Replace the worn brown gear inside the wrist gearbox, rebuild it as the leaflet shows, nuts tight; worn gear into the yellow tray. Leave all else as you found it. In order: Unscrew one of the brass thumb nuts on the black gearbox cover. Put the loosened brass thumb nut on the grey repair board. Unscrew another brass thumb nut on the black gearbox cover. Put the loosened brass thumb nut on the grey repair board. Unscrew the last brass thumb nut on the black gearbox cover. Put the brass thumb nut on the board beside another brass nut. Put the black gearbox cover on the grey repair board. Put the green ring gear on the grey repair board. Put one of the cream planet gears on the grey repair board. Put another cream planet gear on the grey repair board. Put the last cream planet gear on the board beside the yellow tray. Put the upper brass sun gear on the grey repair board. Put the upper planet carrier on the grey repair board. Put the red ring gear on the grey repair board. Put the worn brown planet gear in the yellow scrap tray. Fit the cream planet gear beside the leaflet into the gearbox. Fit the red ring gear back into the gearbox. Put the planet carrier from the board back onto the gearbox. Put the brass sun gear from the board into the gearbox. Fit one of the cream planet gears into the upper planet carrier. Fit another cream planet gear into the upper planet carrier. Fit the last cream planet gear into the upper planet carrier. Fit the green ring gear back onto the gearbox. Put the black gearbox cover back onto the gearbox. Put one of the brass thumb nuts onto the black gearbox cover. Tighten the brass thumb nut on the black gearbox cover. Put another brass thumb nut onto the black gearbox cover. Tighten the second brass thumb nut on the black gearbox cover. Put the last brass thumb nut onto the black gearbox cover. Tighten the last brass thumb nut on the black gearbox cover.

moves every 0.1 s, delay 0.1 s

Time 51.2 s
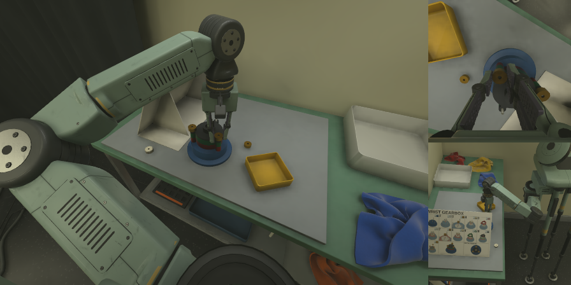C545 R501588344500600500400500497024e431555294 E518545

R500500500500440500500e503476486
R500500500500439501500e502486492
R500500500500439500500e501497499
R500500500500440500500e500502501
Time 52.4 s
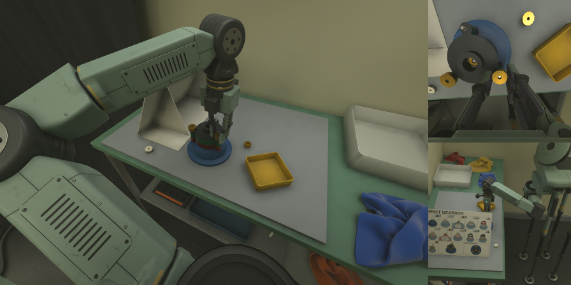C545 R501588344500600500591500459024e432546290 E518545

R500500500500441500500e499500499
R500500500500439500500e499502501
R500500500500439500500e500499499
R500500500500443500510e500500500
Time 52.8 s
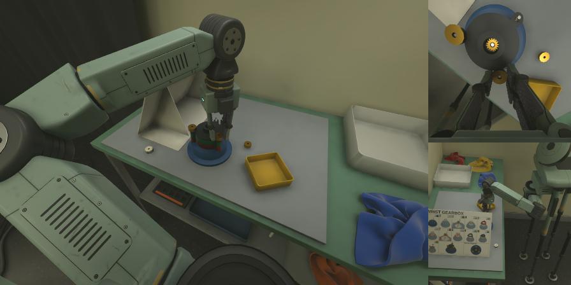C545 R501588344500600500584500554024e432546289 E518545

R500500500500461500507
R500500500500486500500
R500500499500519500500e498513507
R500500500500546500500
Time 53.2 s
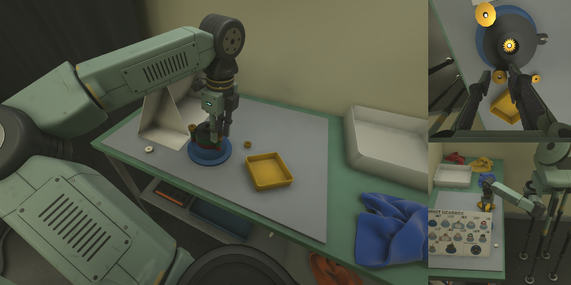C545 R501588344500600500569500572031e431547290 E518545

R500500500500559500500e498518511
R500500500500560500500e499506504
R500500499500561500500e500502501
R500500500500561500500e500502501
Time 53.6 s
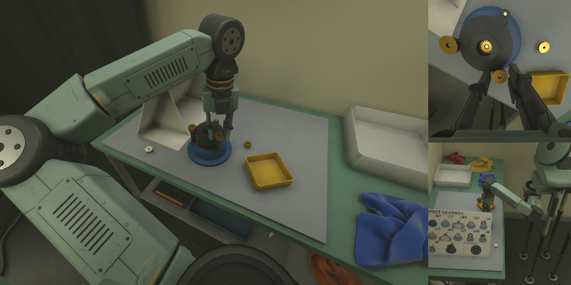C545 R501588344500600500600500491031e431553293 E518545

R500500501500559500500e500502502
R500500500500560500500e500501501
R500500500500559500500e500497498
R500500500500560500500e500498499
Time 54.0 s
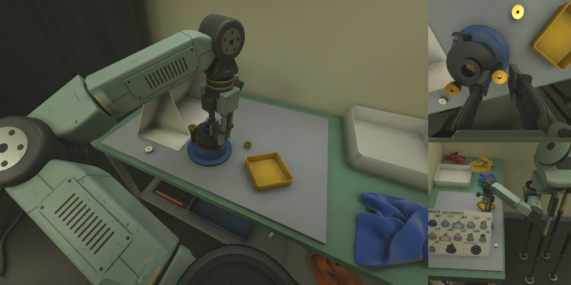C545 R501588344500600500556500417031e431553293 E518545

R500500500500560500500e500500500
R500500500500560500500e500498498
R500500500500560500500e500498498
R500500500500560500500e500502501
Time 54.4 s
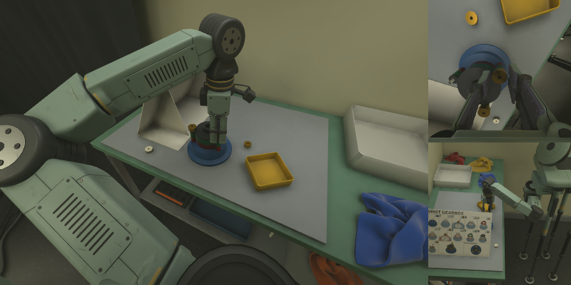C545 R501588344500600500470500405031e431552293 E518545

R500500500500560500500e500501501
R500500500500561500500e500501501
R500500500500561500500e500501501
R500500500500556500490e500497498
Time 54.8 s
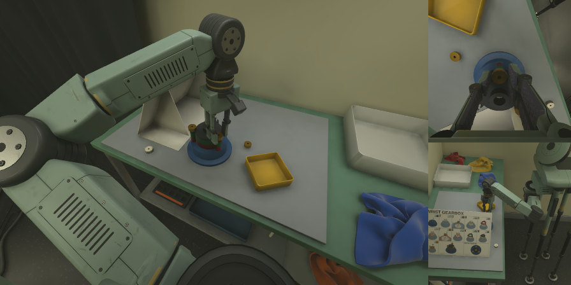C545 R501588344500600500406500465031e431553293 E518545

R500500500500537500500e500495497
R500500500500518500500
R500500500500506500500
hold
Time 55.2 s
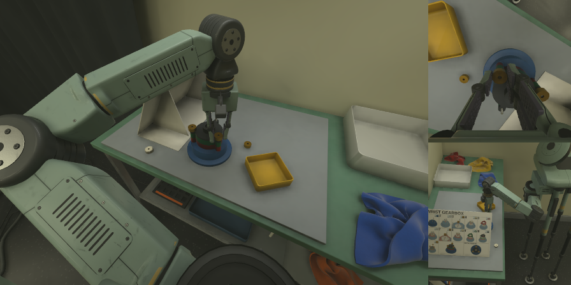C545 R501588344500600500400500500025e431552293 E518545

hold
R500500500500500500496
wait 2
R500500500500475500500
R500500500500450500500
R500500500500440500500e503482490
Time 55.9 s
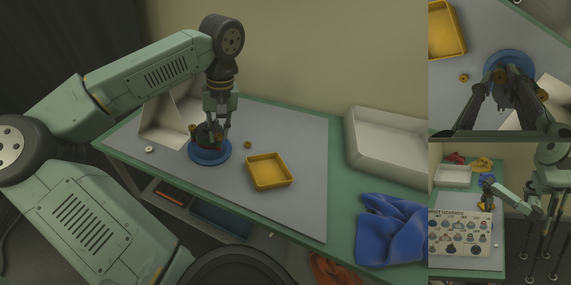C545 R501588344500600500401500487025e431551292 E518545

R500500500500441500500e501494496
R500500500500440500500e501497498
R500500500500440500500e500500500
R500500500500440500500e499504503
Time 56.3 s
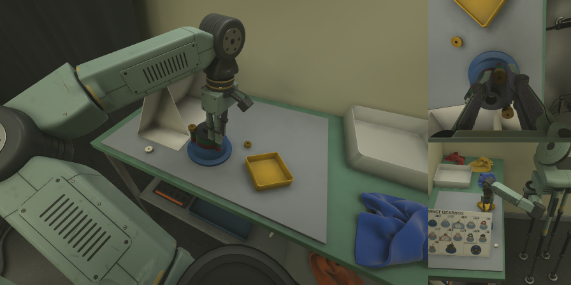C545 R501588344500600500459500409025e432546289 E518545

R499500500500441500500e499505503
R500500500500441500500e500500499
R500500500500440500500e500499499
R500500500500441500500e499502501
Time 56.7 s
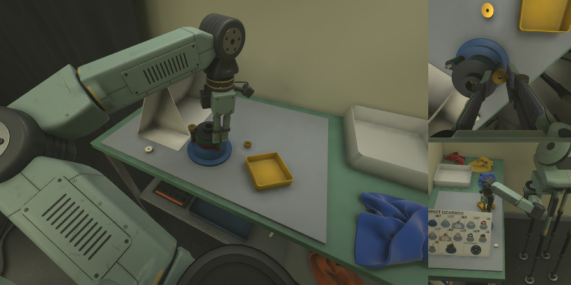C545 R501587344500600500546500411025e432546290 E518545

R500500499500441500500e499500499
R500500499500440500500e500498498
R500500499500439500500e500501500
R500500499500441500500e500500500
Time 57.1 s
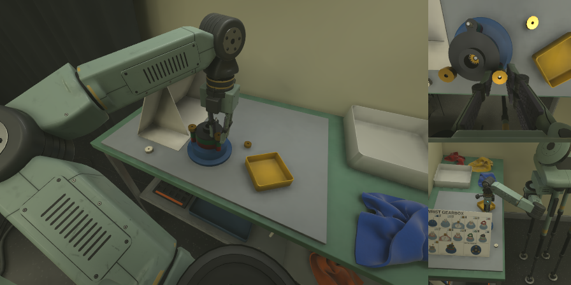C545 R501588344500600500595500469025e432546290 E518545

R500500499500441500500e500497498
R500500499500440499500e500500500
R500500499500444499510e500500500
R500500500500462500506e500499499
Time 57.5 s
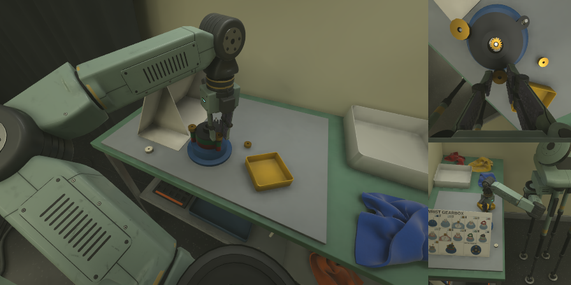C545 R501588344500600500577500564025e432546289 E518545

R500500500500487500500
R500500500500519500500
R500500500500546500500
R501500500500558500500e498517511
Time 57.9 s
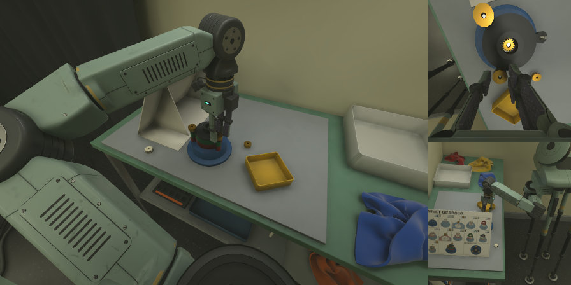C545 R501587344500600500577500564031e431550292 E518545

R500500500500560500500e500507505
R500500500500560500500e500503502
R500500500500560500500e500502501
R500500500500561500500e500503502
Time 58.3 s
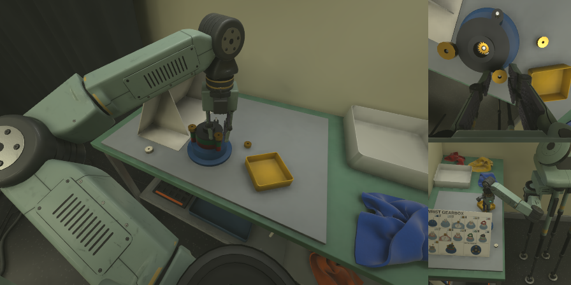C545 R501588344500600500600500492031e431552293 E518545

R500500500500561500500e500500500
R500500500500560500500e500497498
R500500500500561500500e500498499
R500500500500561500500e500501501
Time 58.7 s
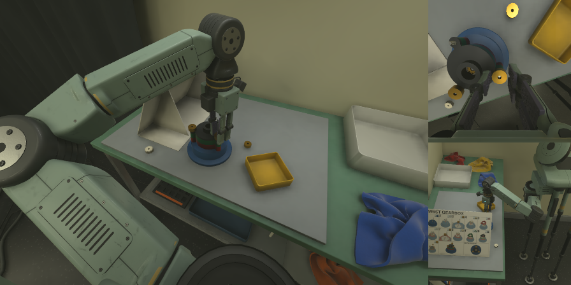C545 R501587344500600500546500411031e431552293 E518545

R500500500500560500500e500498499
R500500500500559500500e500498498
R500500500500561500500e500502501
R500500500500561500500e500502501
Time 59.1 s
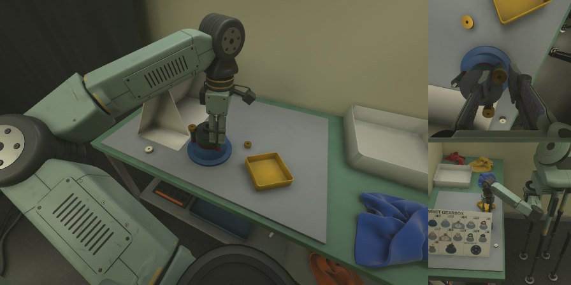C545 R501587344500600500470500405031e431552293 E518545

R500500500500559500500e500501501
R500500500500560500500e500501501
R500500500500556500490e500496498
R500500500500538500500e500495497
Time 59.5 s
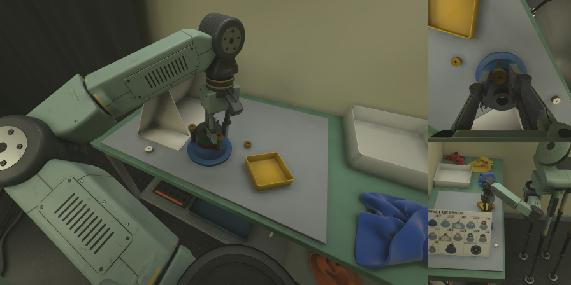C545 R501588344500600500403500474031e431552293 E518545

R500500500500519500500
hold
hold
hold
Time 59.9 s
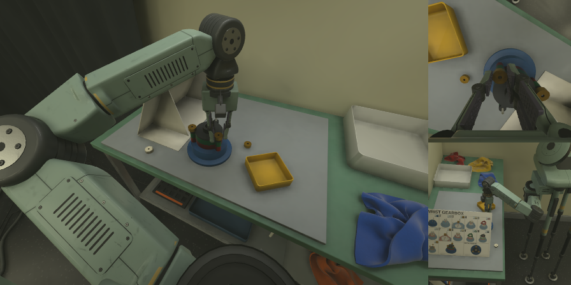C545 R501588344500600500400500500025e431552293 E518545

R500500500500475500500
R500500500500450500500
R499500500500440500500e502483489
R499500500500440500500e501494496
